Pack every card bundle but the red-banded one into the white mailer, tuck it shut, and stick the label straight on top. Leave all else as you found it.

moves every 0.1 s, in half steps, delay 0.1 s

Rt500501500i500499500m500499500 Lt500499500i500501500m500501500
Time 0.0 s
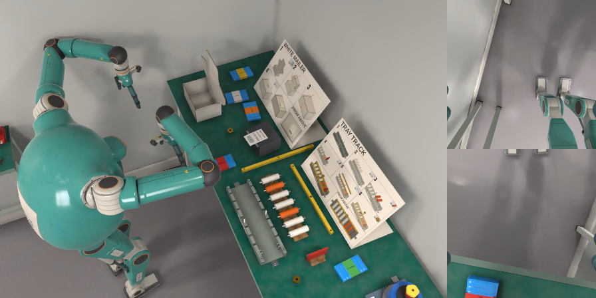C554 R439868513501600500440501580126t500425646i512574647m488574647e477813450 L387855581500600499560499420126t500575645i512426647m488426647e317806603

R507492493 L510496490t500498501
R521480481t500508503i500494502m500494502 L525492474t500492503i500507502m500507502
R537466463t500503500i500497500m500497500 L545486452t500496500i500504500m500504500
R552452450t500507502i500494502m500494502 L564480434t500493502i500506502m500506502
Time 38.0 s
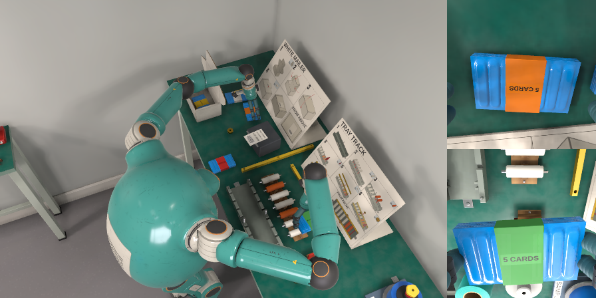C554 R566843421508599485591499541103t500439646i512559647m488559647e559796357 L526894595517599503481500598123t500571646i512431647m488431647e451823560

hold
hold
hold
hold
hold
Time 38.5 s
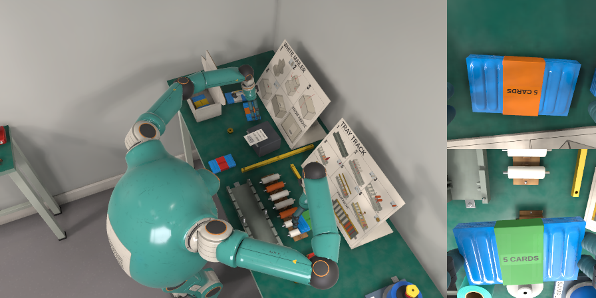C554 R566844421507599485591500541103t500439646i512559647m488559647e559796357 L525894595517599503481500598123t500571646i512431647m488431647e451823560

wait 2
L501502501
L503506500
L506510500
L506512500
L504512498
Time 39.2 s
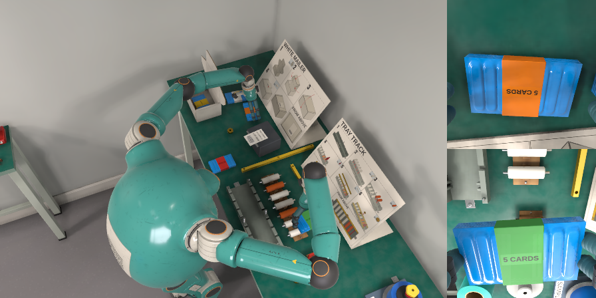C554 R566844421507599485591500541103t500439646i512559647m488559647e559796357 L526896596517599503481500598123t500571646i512431647m488431647e452824559

L503510500
L503510500
L503512500
L500512500499500499500
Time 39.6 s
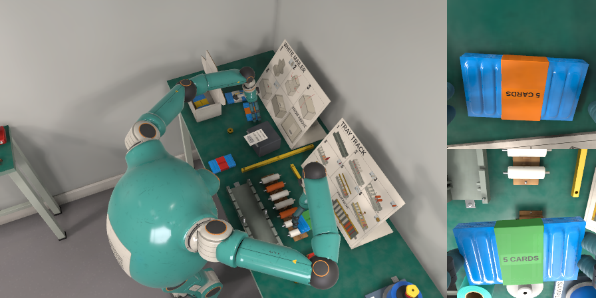C554 R566844421507599485591500541103t500439646i512559647m488559647e559796357 L527898596517599503481500598123t500571646i512431647m488431647e454826558

L500512500
L499512501
L500512500
L500500500
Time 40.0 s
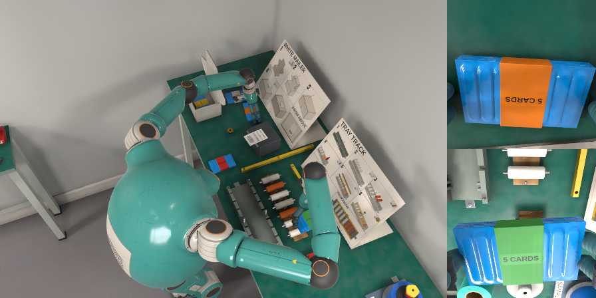C554 R566843421507599485591500541103t500439646i512559647m488559647e559796357 L527900596518598502481501598123t500571646i512430646m488431647e454827557

hold
hold
hold
hold
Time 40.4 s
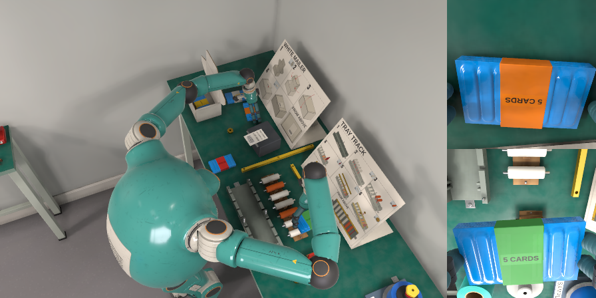C554 R566844421507599485591500541103t500439646i512559647m488559647e559796357 L527900596517598502481501598123t500571646i512430646m488431647e454827558

hold
Lt500494500i500506500m500506500
Lt500488500i500512500m500512500
Lt500489500i500513500m500512500
Lt500492500i500512501m500510500
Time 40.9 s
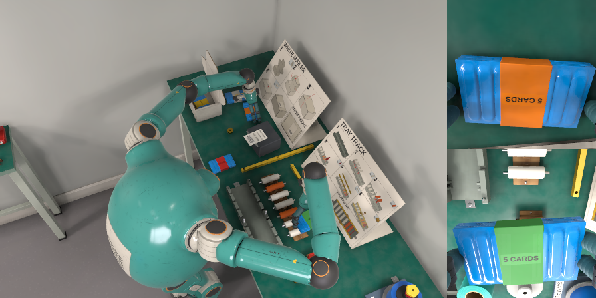C554 R566844421507599485591500541103t500439646i512559647m488559647e559796357 L527900596518598502481501598108t500563646i512437646m488439647e454826558

Lt500501501i500501501m500502501
Lt500495503i500505502m500506502
Lt500487503i500509502m500511502
Lt500486502i500510502
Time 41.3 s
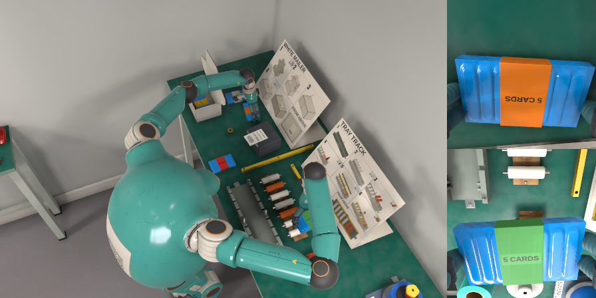C554 R566844421507599485591500541103t500439646i512559647m488559647e559796357 L527899596518598502481501598105t500562647i512440647m488440647e454826558

L500502500t500484501i500513501m500515501
hold
Li500513501
Lt500485501m500515501
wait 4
R488504516500494500500 L500482503
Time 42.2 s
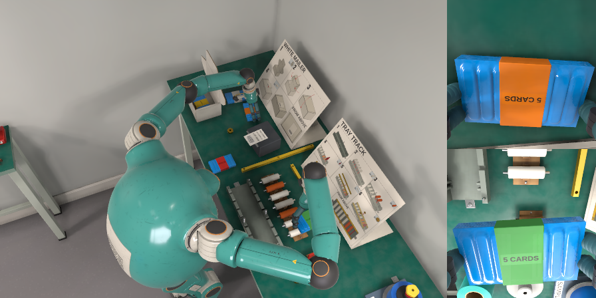C554 R566844421507599485591500541103t500439646i512559647m488559647e559796357 L527899595518598502481501598103t500561647i512441647m488441647e454826558

R476510535500484500500 L501458501503500500500
R461518556499476499500e519498553 L505428494
R448524570499470499500e521498574 L505414483
R443526578499466499500e521506586 L499412463
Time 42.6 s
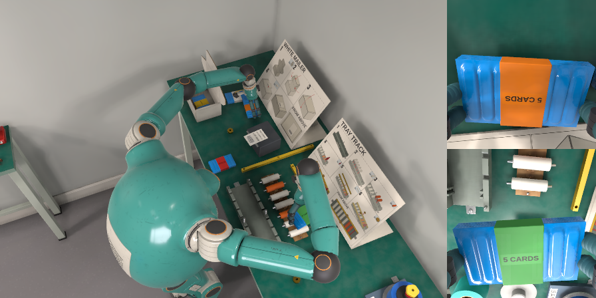C554 R559847432510598485583499556103t500439646i512559647m488559647e562797368 L528886594518598504481500598103t500561646i512441647m488441647e450820560

R443528581500466500500e517502590 L487422444
R443528581500468500500e511500593 L472440430
R446526581499468499500e506510596 L458454422
R447522582500468497500e499514598 L447466420
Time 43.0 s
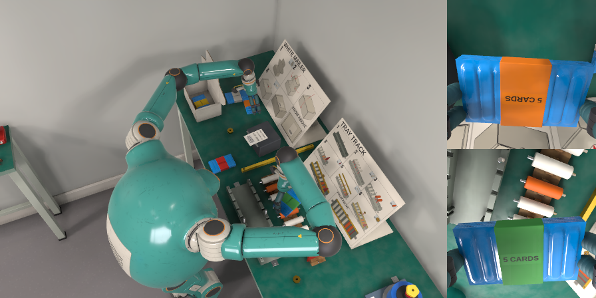C554 R547853450514598487567500575103t500439646i512559647m488559647e565798388 L522872580517598504481499598103t500561646i512441647m488441647e438812565

R446520584500470500500 L441478417
R446514584500470500500 L437490419497500500500
R446504587501470499500 L432492423
R445498585500472500500e470482593 L428496427
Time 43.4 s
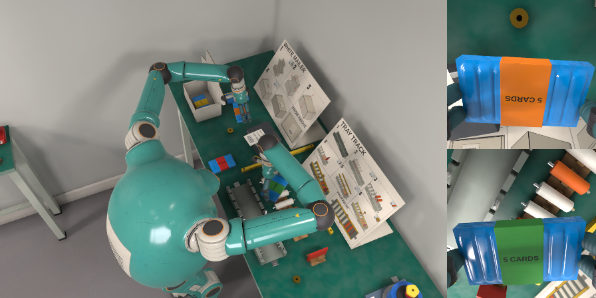C554 R537856467517598490550500587103t500439646i512559647m488559647e562800410 L510869565518598504481499598103t500561646i512441647m488441647e424807567

R443494584500474500500e463466589 L426498430
R445488582501474499500e459474585 L422498437
R446488578501474499500e457488578 L419494446
R455490562500480500500 L431490465
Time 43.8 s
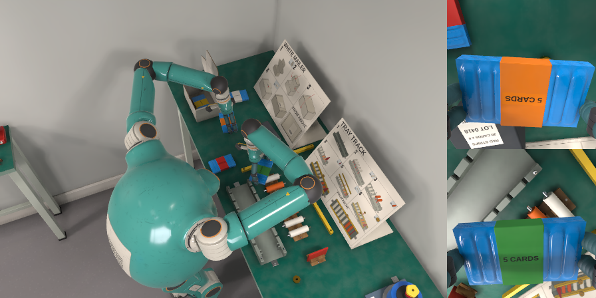C554 R524854487520598494529500596103t500439646i512559647m488559647e553795429 L491868549517598504481500598103t500561646i512441647m488441647e409802566

R469492542500486500500 L450486486
R485496522 L474492495
L493498499500500500500
R501500501
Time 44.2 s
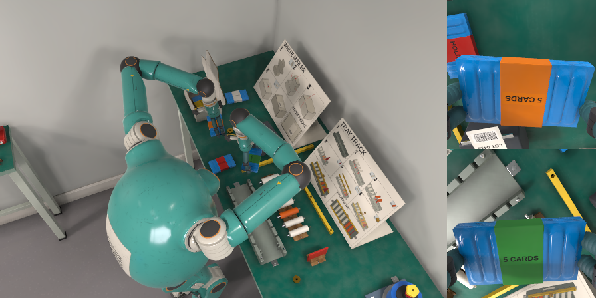C554 R519853493520598495524500597103t500439646i512559647m488559647e549795435 L484866547518598503481500598103t500561646i512441647m488441647e403798565

hold
hold
B501502504
B502507510
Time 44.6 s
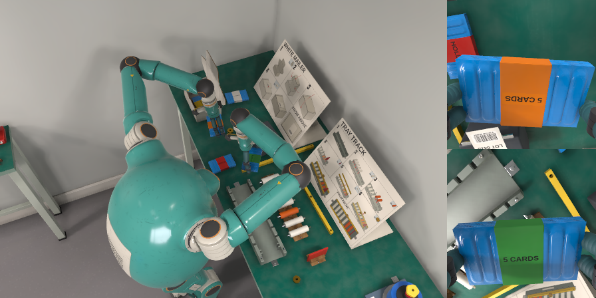C554 R519853493520598495523500597103t500439646i512559647m488559647e549795436 L484866547518598503481500598103t500561646i512441647m488441647e402798565

B503512517
B503517524
L497500503 B504521530
B505525536
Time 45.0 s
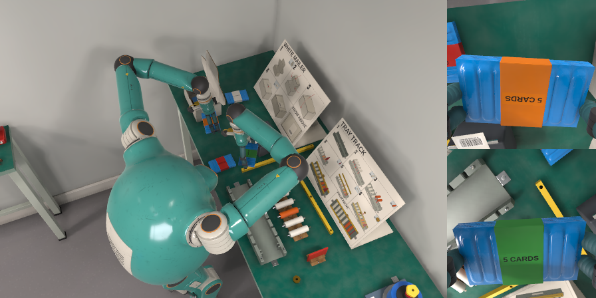C554 R512853505520598496517500599103t500439646i512559647m488559647e546795449 L473866556517598505474500597103t500561646i512441647m488441647e391798568

B506528541
B507531546
B507534550
B507536552
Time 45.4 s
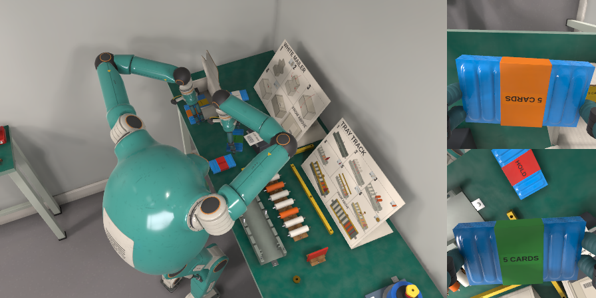C554 R496853527521598499503500600103t500439646i512559647m488559647e537795476 L451866572516598507461500592103t500561646i512441647m488441647e367798572

B507537553
B507537554
B507537554
B507536554
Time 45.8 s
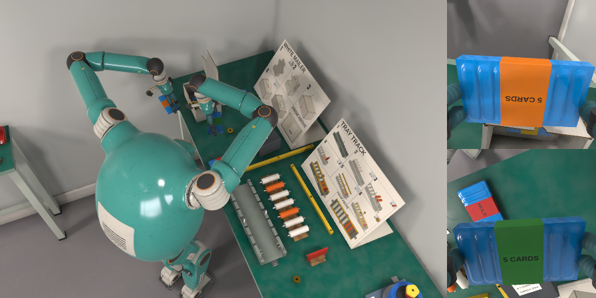C554 R476853546521598502489500599103t500439646i512559647m488559647e522795505 L424866585515598509448500585103t500561646i512441647m488441647e338798573

B507536553
B507534549
B507531545
B506528541
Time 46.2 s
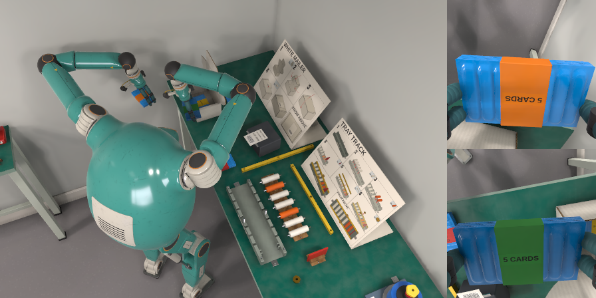C554 R449853566520598505472500596103t500439646i512559647m488559647e504795530 L391866595514598512434500575103t500561646i512441647m488441647e312798569

B505524536
B504520530
B504516524
B503512517
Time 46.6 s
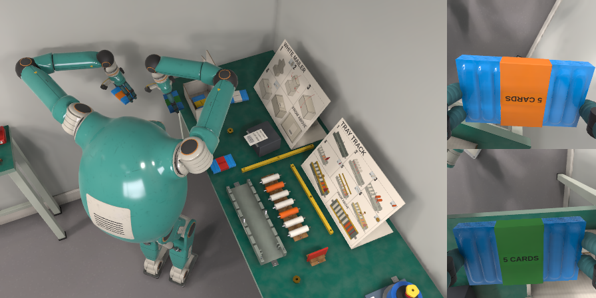C554 R434853574519598507464500593103t500439646i512559647m488559647e491795544 L374866598513598513428500569103t500561646i512441647m488442647e296798565

B502507510
hold
hold
R516506512
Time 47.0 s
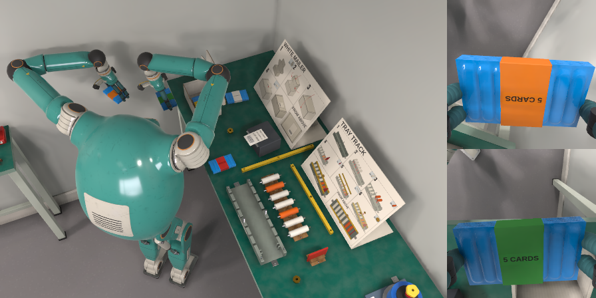C554 R429853576519598508461500592103t500439646i512559647m488559647e488795547 L369866598512598513426500567103t500561646i512441647m488441647e293798564

R529516527
R542526543500502500500
R553530552
R558532558501502501500
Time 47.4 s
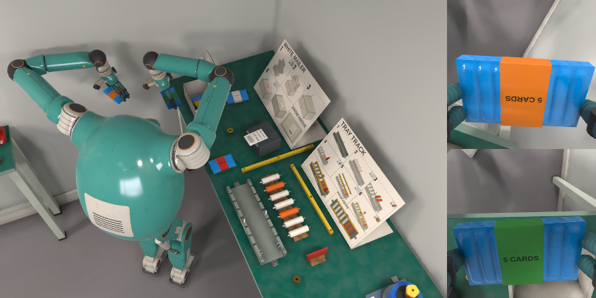C554 R438858584519598507462500593103t500439646i512559647m488559647e493798546 L369866598512598513426500567103t500561646i512441647m488441647e293798564

R561534557501504501500
R560534556
R558534558501502499500
R560534559501502499500e507514498
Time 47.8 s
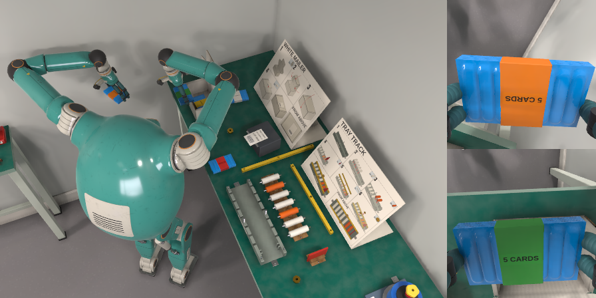C554 R450865595519598507464500593103t500439646i512559647m488559647e497804545 L369866598512598513426500567103t500561646i512441647m488441647e293798564

R557536556e503514500
R551544548503502500500
R542556540
R526566525
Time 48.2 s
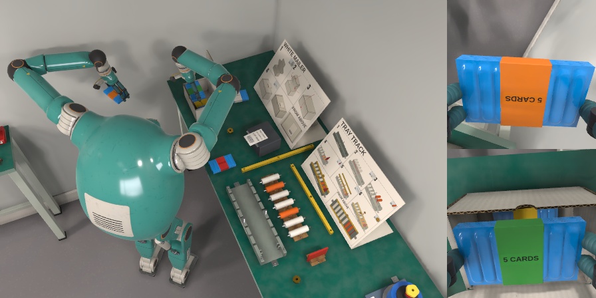C554 R462874606519598507465500594103t500439646i512559647m488559647e497809545 L369866598512598513426500567103t500561646i512441647m488441647e293798564

R513570509
R506568503
R503558500
R500544500
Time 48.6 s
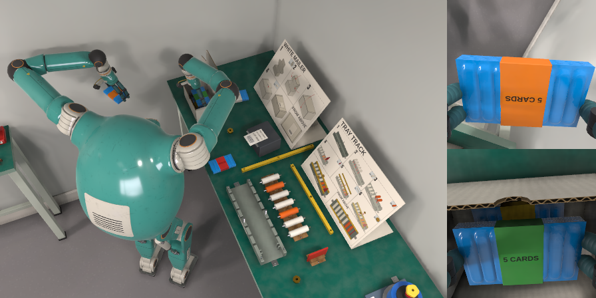C554 R465889608520598507465500594103t500439646i512559647m488559647e495817545 L369866598512598513426500567103t500561646i512441647m488441647e293798564

R500532500500502500500
R500518500
Rt500512501i500491501m500490501
Rt500504501i500497501m500497501
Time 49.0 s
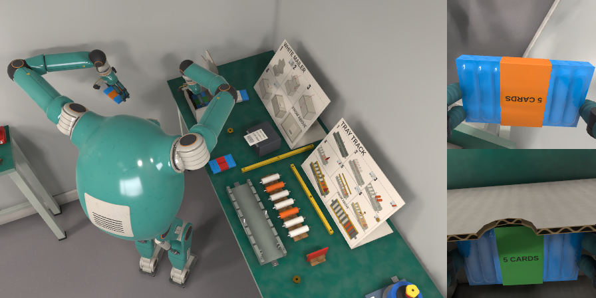C554 R465895608520598507466500594103t500439646i512559647m488559647e494820545 L369866598512598513426500567103t500561646i512441647m488441647e293798564

Rt500499500i500501500m500501500
Rt500498500i500502500m500502500
Rt500497500i500503500m500503500
Rt500496500i500504500m500504500
Rt500495500i500505500m500505500
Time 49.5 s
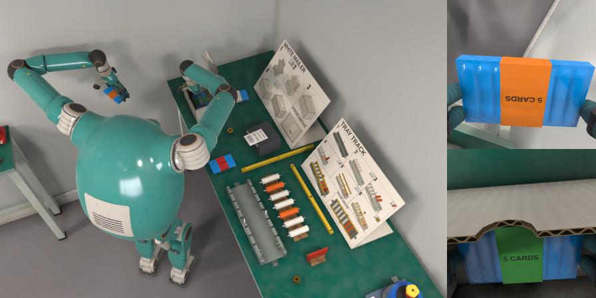C554 R465895608520598507466500594110t500436646i512562647m488563647e494820545 L369866598512598513426500567103t500561646i512441647m488441647e293798564

hold
hold
Rt500500499
hold
hold
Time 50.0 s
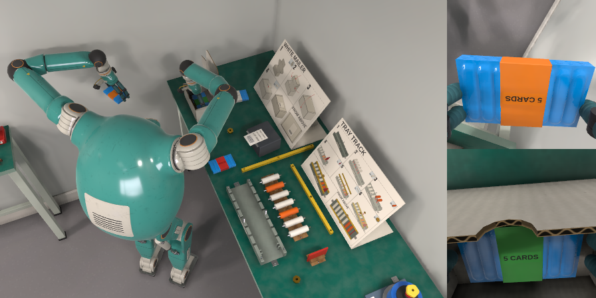C554 R465895608520598507466500594118t500432645i512567647m488567647e494820545 L369866598512598513426500567103t500561646i512441647m488441647e293798564

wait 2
R500498500 L503500500
R500478500 L524500501500504500500
R497456500e506468500 L551498501500510500500
R497434500 L581498502501516499500
R496418496500498500500t500497500i500503500m500503499 L602500502501518499500i500510501m500515501
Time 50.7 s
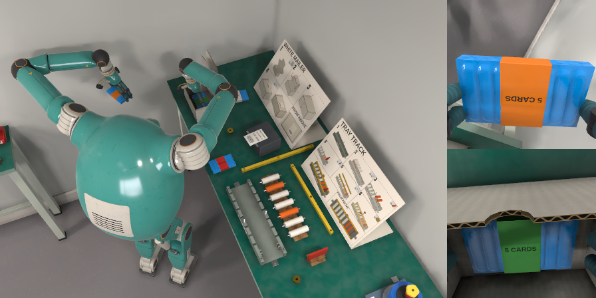C554 R464888608520598507466500594118t500432645i512567647m488567647e496814545 L377866598513598513430500571103t500561646i512441647m488442647e300803572

R494408486499492501500 L610500502501520499500
R495406476499486501500t500498500m500502500 L612498504501520499500
R501420458500476500500m500501500 L612498501501522499500e599520552
R511436442499468499500 L612498501501522499500
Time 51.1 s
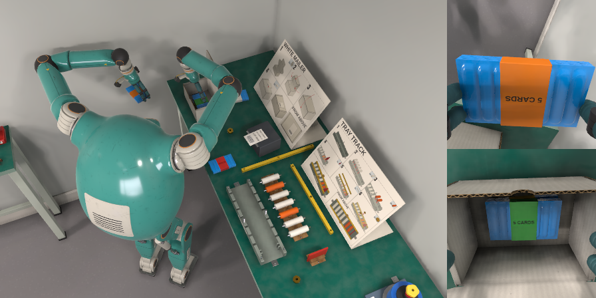C554 R463869605518598509459499591124t500429645i512570646m488570647e502804542 L400866599516598511441500581103t500561646i512441647m488442647e320810585

R523444431497464500500e564458458 L613498502501520499500
R532448431497464500500 L613498502501520499500
R540452431499464501500 L612498501501522499500
R546454433499464501500 L606498501501520499500
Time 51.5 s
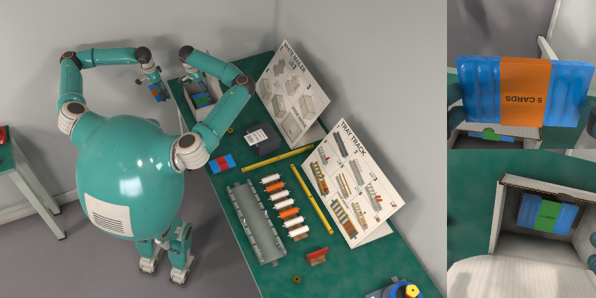C554 R469857590516598513436500577124t500429645i512570647m488570647e517796531 L425866599518598509455500589103t500561646i512441647m488442647e343813591

R556458437497464500500 L588498500501516499500
R566462447497464500500 L561498499501512499500
R578468458497464500500 L533500500
R588474473499464501500 L510500501501502499500
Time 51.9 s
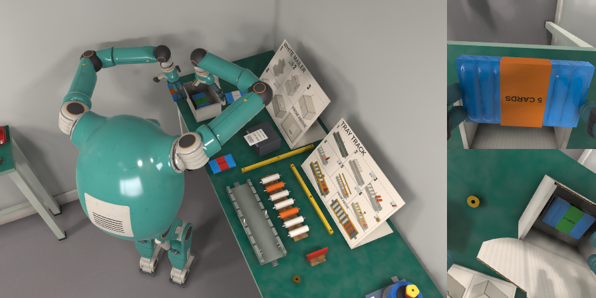C554 R484847576511598516416500554124t500429645i512570647m488570647e530793515 L442865599519598507466500594103t500561646i512441647m488442647e357813592

R597480493499464501500e540492428
R599488511497464500500e528496444
R599498529500464500500e517504467
R595506542500464500500
